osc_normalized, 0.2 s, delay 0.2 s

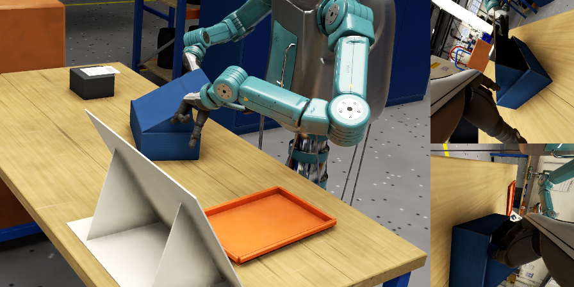R 413 -102 102, 72 33 -61, -39 92 4, 0, tips 15 40 124, 16 54 126, 6 45 64. L 451 206 114, 35 -7 -93, -24 96 -16, 71, tips 15 11 123, 15 -105 124, 7 -43 74. Base. Camera 794 1722 765, -25 -88 -40, -97 23 9

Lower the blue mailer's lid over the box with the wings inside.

[0.000, 0.000, 0.000, 0.000, 0.000, 0.000, 0.99, 0.000, 0.000, 0.000, 0.000, 0.000, 0.000, 0.000, 0.000, 0.000, 0.096, 0.024, -0.005, -0.044, 0.249, 0.240, -0.48, 0.000, 0.000, 0.000, 0.000, 0.000, 0.000, 0.000, 0.000, 0.000, 0.000, 0.000, 0.000]
